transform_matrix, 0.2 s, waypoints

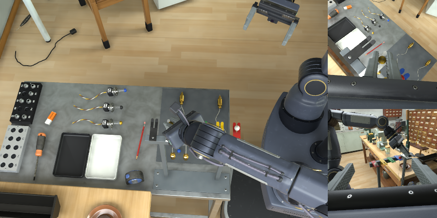R 277 -159 549, 25 97 -7, 97 -25 5, 110. L 499 129 421, 54 -43 -72, -62 -78 0, 14. Camera 370 551 1370, 15 -43 -89, -97 -24 -5
right matrix: -0.034 0.968 0.249 0.277 0.081 -0.246 0.966 -0.159 0.996 0.053 -0.070 0.549; gripper: 0.110
left matrix: 0.566 -0.621 0.543 0.499 -0.446 -0.784 -0.432 0.129 0.694 0.003 -0.720 0.421; gripper: 0.014

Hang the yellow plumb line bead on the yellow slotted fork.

right matrix: -0.035 0.968 0.249 0.277 0.081 -0.246 0.966 -0.159 0.996 0.054 -0.070 0.549
left matrix: 0.564 -0.621 0.545 0.500 -0.445 -0.784 -0.432 0.127 0.695 0.001 -0.719 0.421; gripper: 0.000
